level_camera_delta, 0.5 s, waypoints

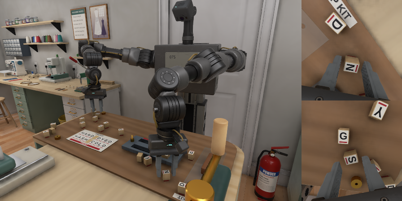R -315 370 1002, 0 100 0, -99 0 15, 36. L 41 391 487, -4 100 -4, -99 -4 -13, 36. Base. Camera 433, -1 30 95, 100 2 0

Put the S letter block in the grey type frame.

R500500500 L500493500500500500484 B500500500
